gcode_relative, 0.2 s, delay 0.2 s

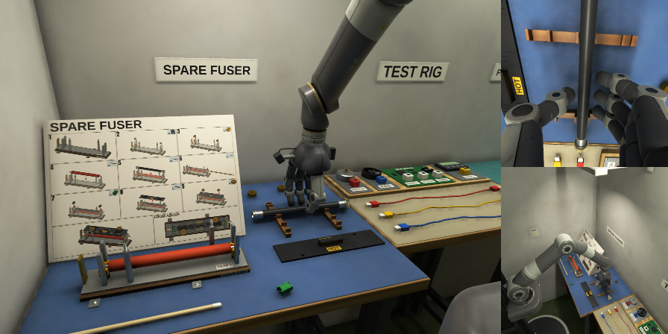R 671 27 42, 0 0 -100, 100 4 0, 28, tips 0 -27 176, 30 25 178, 0 24 179, -30 24 179. Camera 29 351 440, 89 -23 -39, -24 -97 3

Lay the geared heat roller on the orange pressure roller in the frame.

G91 G1 X0.2 Y-0.1 Z-2.1 A0.0 B0.0 C0.0 S1.5
M100 (thumb) 0.0 2.3 -1.3
M100 (middle) 0.0 -0.9 -0.3
M100 (ring) 0.0 0.7 -1.0
